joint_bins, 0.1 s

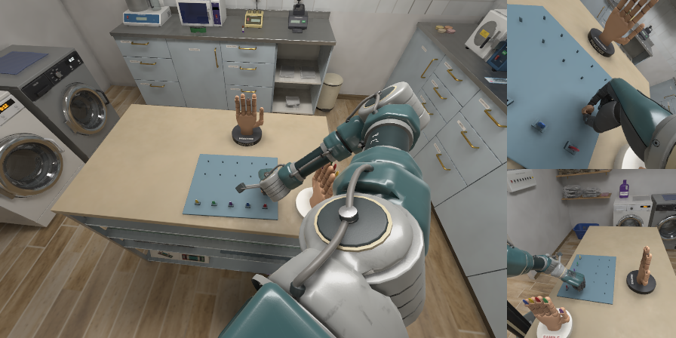R joints 57 79 -113 115 6 -60 123, 360 -396 27, 1 -3 -100, 75 -66 2, 5, tips 14 31 124, 16 59 125, 7 43 71, -10 41 62, -21 39 56. Torso joints 884. Base. Camera 102 -60 717, 41 -44 -80, -73 -68 0

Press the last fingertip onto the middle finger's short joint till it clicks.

128 129 128 129 129 127 127 0 128 128 128 128 128 128 128 128 128 128 128 128 128 128 127 128 128 128 128
